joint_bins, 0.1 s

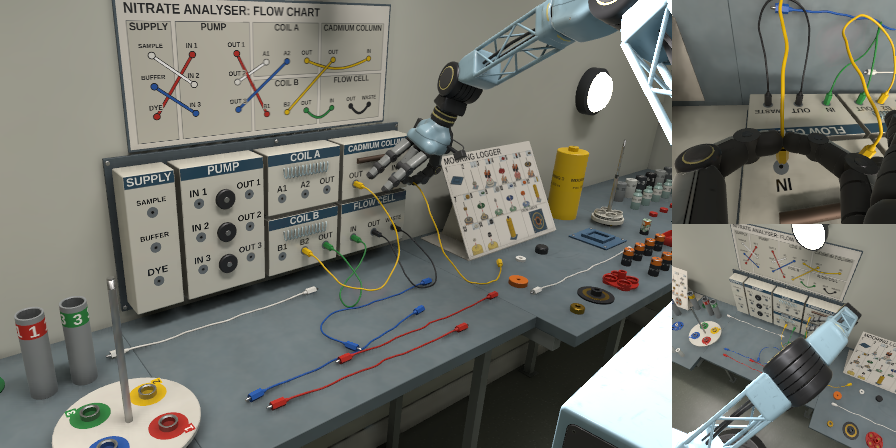R joints 45 51 26 73 -5 46 -112, 860 -375 237, 34 14 -93, 6 98 17, 0, tips 0 -14 158, 30 115 164, 0 8 160, -30 116 164. Torso joints 522. Base. Camera 13 701 652, 67 -65 -37, -68 -73 3

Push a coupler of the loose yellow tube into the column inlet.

128 128 128 127 129 127 129 0 128 128 128 128 128 128 128 128 128 128 128 129 128 128 128 128
